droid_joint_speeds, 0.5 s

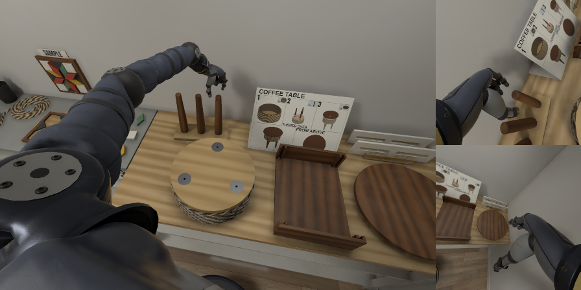R joints 108 71 -66 120 -93 98 -132, 442 -303 1449, 0 0 -100, 100 0 0, 96, tips 15 -12 123, 21 106 124, 4 106 125, -13 107 122, -28 104 102. L joints 67 47 -71 39 98 -45 -31, 688 490 1090, 0 0 -100, -98 20 0, 38, tips 15 -10 124, 15 -82 125, 6 -44 75, -10 -40 66, -21 -39 59. Torso joints 934. Base. Head 37 52. Camera 110 46 1639, 49 37 -78, 60 -80 0

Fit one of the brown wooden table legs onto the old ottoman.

[0.00, 0.00, 0.00, 0.00, 0.00, 0.00, 0.00, 0.00, 0.000, 0.000, 0.000, 0.000, 0.000, 0.000, 0.000, 0.000, 0.000, 0.000, 0.000, 0.000, 0.000, 0.000, 0.000, -0.06, -0.22, 0.11, -0.39, 0.09, 0.03, -0.29, 0.73, 0.000, -0.009, 0.000, 0.000, 0.014, 0.000, 0.000, 0.000, 0.000, 0.000, 0.000, 0.000, 0.000, 0.000, 0.000, 0.000, 0.000, 0.000, 0.000, 0.00, 0.00]
